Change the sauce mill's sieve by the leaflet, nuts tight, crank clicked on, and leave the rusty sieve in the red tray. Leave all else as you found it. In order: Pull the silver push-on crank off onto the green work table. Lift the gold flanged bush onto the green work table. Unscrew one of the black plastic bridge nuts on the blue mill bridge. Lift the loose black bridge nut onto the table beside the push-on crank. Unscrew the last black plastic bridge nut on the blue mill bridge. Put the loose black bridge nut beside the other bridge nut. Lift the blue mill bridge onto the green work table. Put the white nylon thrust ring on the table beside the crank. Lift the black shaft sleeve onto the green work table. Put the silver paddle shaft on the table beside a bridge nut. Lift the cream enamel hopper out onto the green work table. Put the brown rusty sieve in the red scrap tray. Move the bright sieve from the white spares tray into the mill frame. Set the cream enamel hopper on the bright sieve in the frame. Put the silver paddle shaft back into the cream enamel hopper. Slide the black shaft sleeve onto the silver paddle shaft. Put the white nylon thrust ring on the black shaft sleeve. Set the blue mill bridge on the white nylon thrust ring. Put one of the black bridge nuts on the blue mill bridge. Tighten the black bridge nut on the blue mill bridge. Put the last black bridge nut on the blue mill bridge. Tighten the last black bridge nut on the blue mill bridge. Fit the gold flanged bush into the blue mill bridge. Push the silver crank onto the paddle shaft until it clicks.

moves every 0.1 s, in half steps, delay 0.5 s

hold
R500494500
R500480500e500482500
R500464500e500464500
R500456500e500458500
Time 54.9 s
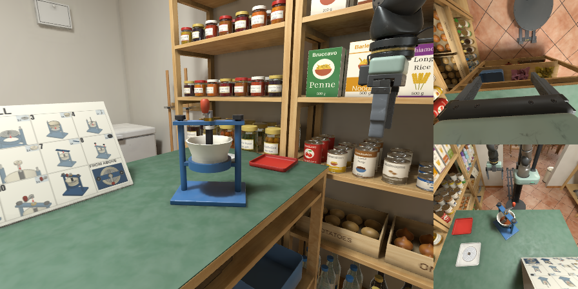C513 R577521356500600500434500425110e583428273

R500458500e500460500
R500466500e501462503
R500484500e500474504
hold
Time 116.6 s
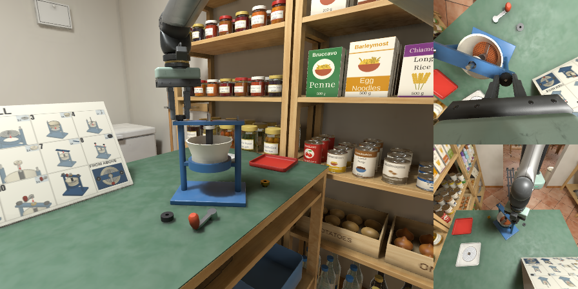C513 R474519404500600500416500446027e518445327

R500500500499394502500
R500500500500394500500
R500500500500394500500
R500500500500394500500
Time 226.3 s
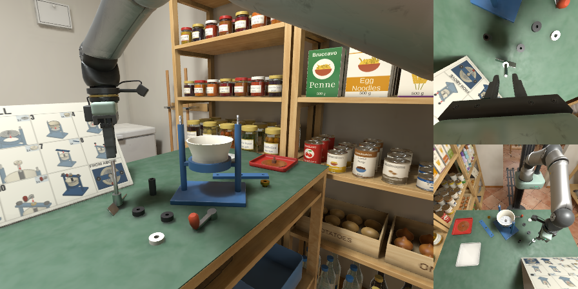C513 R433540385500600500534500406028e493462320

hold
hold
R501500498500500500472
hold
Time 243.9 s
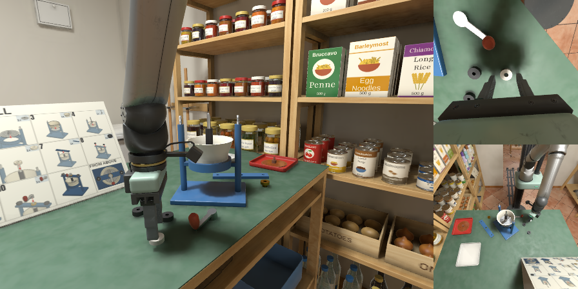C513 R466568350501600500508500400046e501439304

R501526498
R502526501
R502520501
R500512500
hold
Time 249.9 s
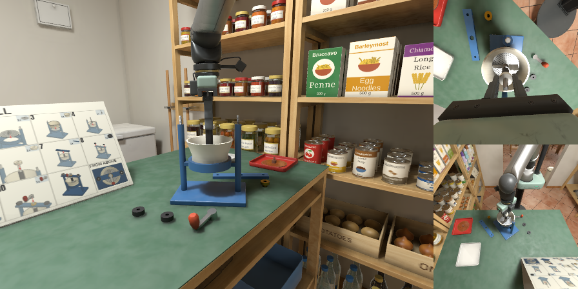C513 R493525402501600500502500400028e520438320

hold
R500486500
R500470500
R500450500
R501436503
R513446517e504498500
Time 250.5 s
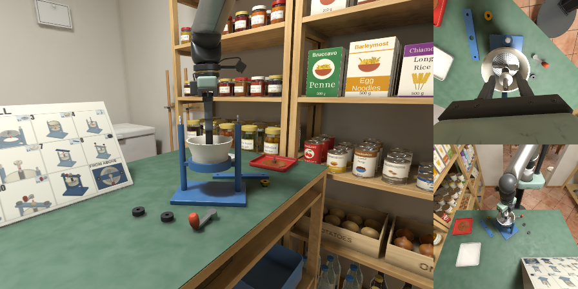C513 R493525402501600500502500400046e520438320

R528468536500502500500
R543500559
R555524573500502500500
R557548574
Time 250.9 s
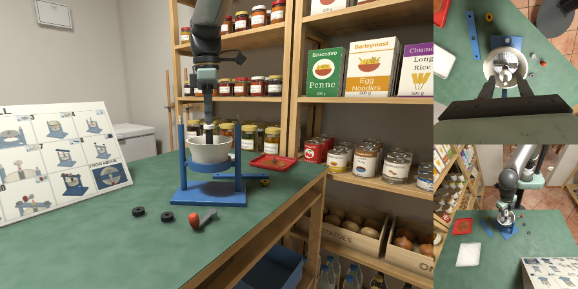C513 R493517402501600500502500400046e521435319

R551564568502504501500
R544574560502504501500
R539582552
R533590544500502500500
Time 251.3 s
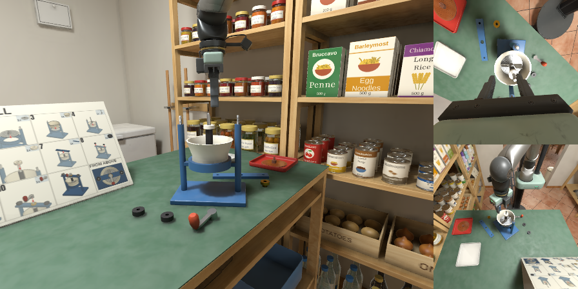C513 R501512412501600500501500400046e523442327

R526596535500504500500
R520600525502504501500
R516602521
R510596515502502501500
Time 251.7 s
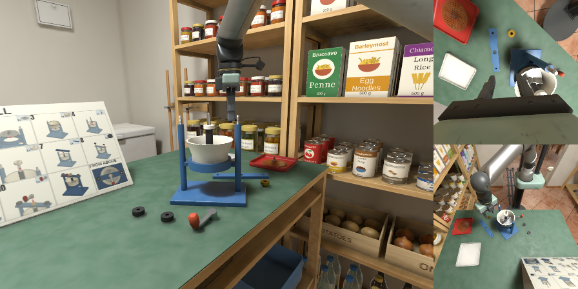C513 R510524425501600500499500400046e526451337

R507588508e494548519
R503564502500502500500
R500540500
R500518500
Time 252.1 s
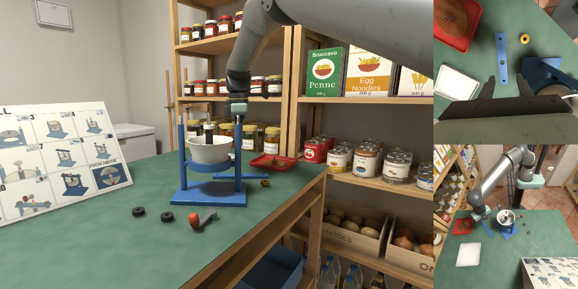C513 R517549433500600500496500400046e529468348

R500506500
hold
hold
hold
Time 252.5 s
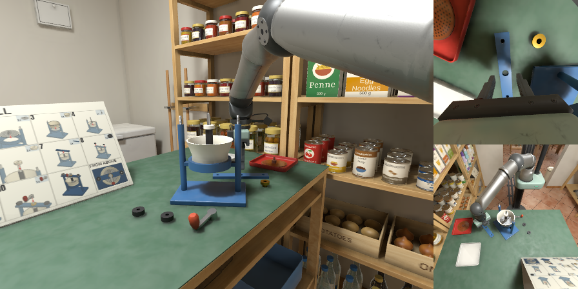C513 R518566435500600500495500400046e528476351

R500506500
R499514502
R499522502
R500524500
R500520500
R500512500
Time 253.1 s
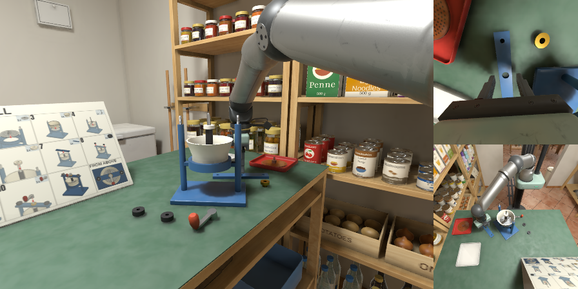C513 R518567435500600500495500400046e528477351

hold
hold
R500500500500500500460
R500500500500500500460
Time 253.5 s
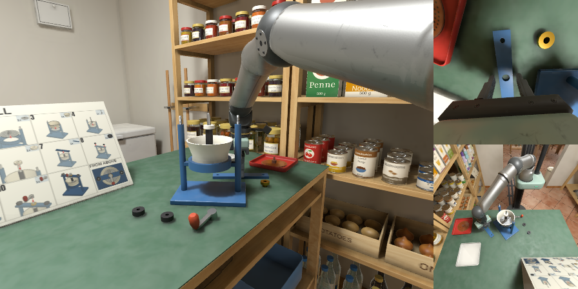C513 R518571435500600500495500400046e528479352

R500500500500500500468
hold
hold
hold
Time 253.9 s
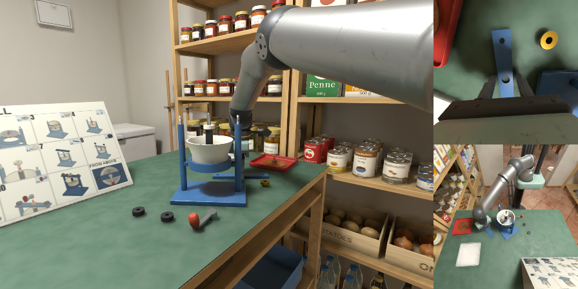C513 R518573435500600500495500400041e528480352

R500488500
R498470499
R496442495
R493420489500502500500
R487404483
R482400476500502500500
R477400468
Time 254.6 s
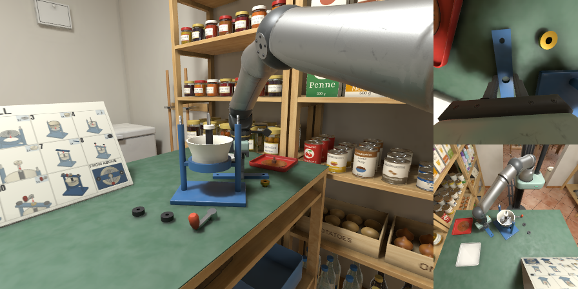C513 R518571435500600500495500400032e528478352

R474402465498502499500
R471406463
R468408459500502500500e485444454
R467408453500504500500
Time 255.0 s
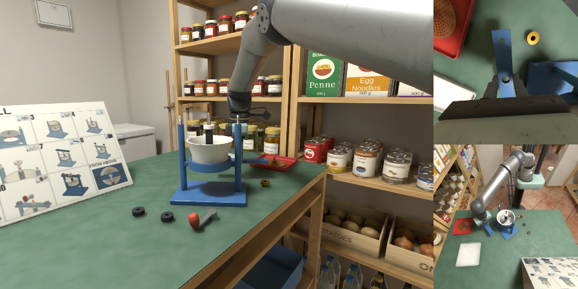C513 R516553432500600501494501400032e527464346

R465412452
R462418449498502499500
R458424444
R455442442500502500500
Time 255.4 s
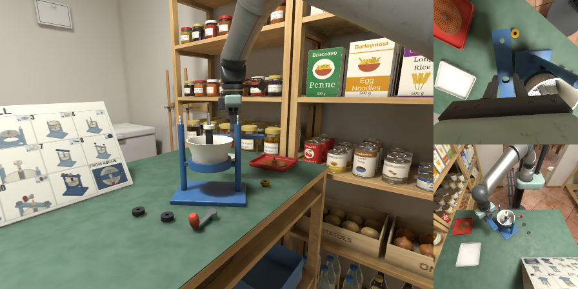C513 R510532424500600500493500400032e525451336

R460466445
R470492460
R481510477
R492512491
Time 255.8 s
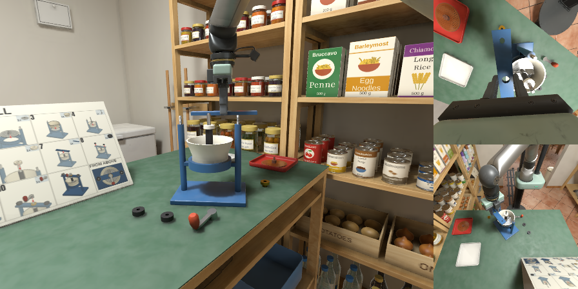C513 R501512413500600500490500400032e523440324

hold
hold
hold
hold
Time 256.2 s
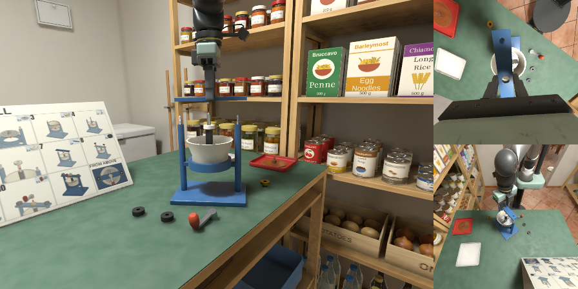C513 R494507403500600501490501401032e521435317

hold
hold
R500510500
R500522500
R500530500498502499500
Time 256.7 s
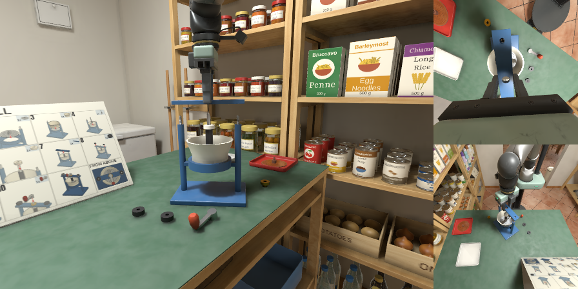C513 R493508402500600500490500401032e521434317

R502532501
R501526503
R500520500
R499524497
R500530500501500498500
